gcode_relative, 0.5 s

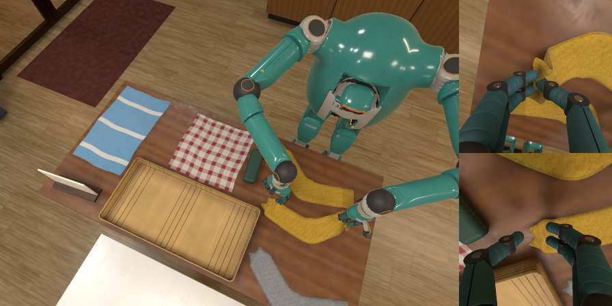R 529 -153 861, -2 0 -100, 35 94 0, 32, tips 0 -26 144, 12 23 148, -12 23 148. L 526 127 882, 1 1 -100, 34 -94 -1, 0, tips 0 9 145, 12 -4 147, -12 -4 146. Base. Camera 896 -189 1878, -41 -17 -90, -39 92 0

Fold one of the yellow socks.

T1 G91 G1 X32.3 Y4.4 Z-9.8 A0.1 B0.0 C5.4 S40.7
T1 M100 (thumb) 0.0 -2.3 0.9
T1 M100 (index) 0.0 2.4 -0.4
T1 M100 (middle) 0.0 2.8 -0.6
